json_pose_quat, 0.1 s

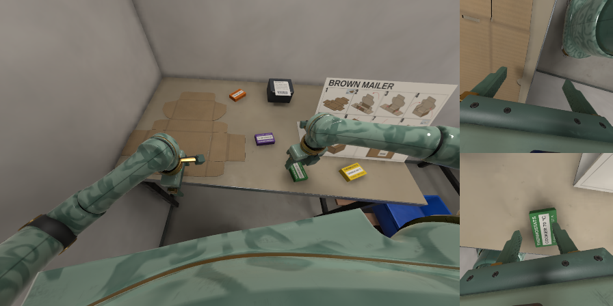R 354 -308 834, 1 0 -100, 9 -100 0, 57. L 368 118 837, 7 -2 -100, -97 22 -7, 104. Base. Camera 132 -12 1359, 51 -9 -85, -17 -98 0
{"right": {"position": [0.354, -0.308, 0.834], "rotation": [0.000, -0.999, -0.045, -0.007], "gripper": 0.057}, "left": {"position": [0.368, 0.118, 0.837], "rotation": [0.024, -0.622, 0.782, -0.029], "gripper": 0.104}, "base": [0.000, 0.000, 0.000]}

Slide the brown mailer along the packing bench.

{"right": {"position": [0.383, -0.272, 0.833], "rotation": [0.005, -0.992, -0.121, -0.018], "gripper": 0.054}, "left": {"position": [0.369, 0.118, 0.836], "rotation": [0.023, -0.622, 0.782, -0.029]}}
